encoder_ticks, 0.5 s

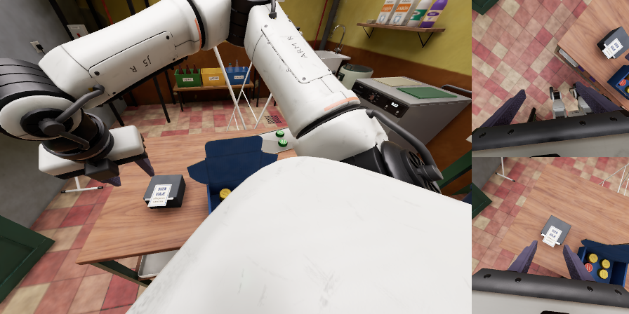R joints 124 27 -112 114 -88 84 -66, 467 -146 1064, 36 -23 -90, -54 -84 0, 66. L joints 115 35 -88 94 -68 104 -118, 442 153 1152, 0 0 -100, 0 -100 0, 128. Torso joints 392. Base. Head -57 43. Camera 115 -70 1366, 39 -61 -68, -84 -54 0
3462,2360,771,3343,1049,3000,1296,66,3358,2442,1044,3116,1278,3234,711,128,392,0,0,2048,1397,2538

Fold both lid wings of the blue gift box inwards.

3463,2358,772,3343,1050,3001,1298,66,3359,2444,1045,3119,1278,3233,712,128,392,-41,6,1844,1397,2538
